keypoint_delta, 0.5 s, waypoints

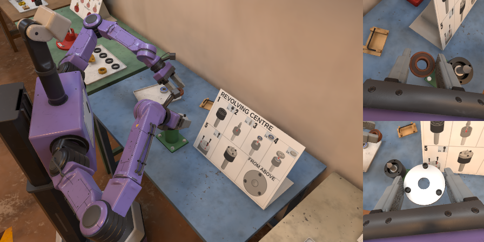R -20 781 784, 41 70 58, 81 0 -58, 73. L -21 859 1050, 65 71 -29, -40 -1 -91, 46. Base. Camera 1883, -1 71 70, 100 1 0

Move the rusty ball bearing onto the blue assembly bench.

R499499500509500494493500505 L514643549534497546498497537 B500500500
